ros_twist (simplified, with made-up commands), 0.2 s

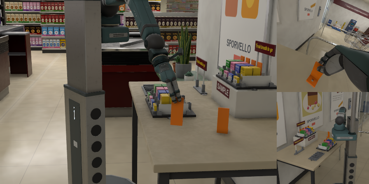R -97 -753 1021, 26 -24 -94, -62 -79 3, 3, tips 15 37 124, 21 56 125, 4 54 126. Base. Camera -928 -1681 1348, 56 79 -24, 82 -58 1

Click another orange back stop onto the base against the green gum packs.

twist: {linear: {x: 0.087, y: 0.069, z: 0.086}, angular: {x: 0.67, y: 0.57, z: 0.99}}
gripper: {position: 0.000}
thumb: {thumb_x: 0.000, thumb_y: 0.000, thumb_z: 0.000}
index: {index_x: 0.000, index_y: 0.000, index_z: 0.000}
middle: {middle_x: 0.000, middle_y: 0.000, middle_z: 0.000}
cmd_vel: {linear: {x: 0.000, y: 0.000}, angular: {z: 0.00}}
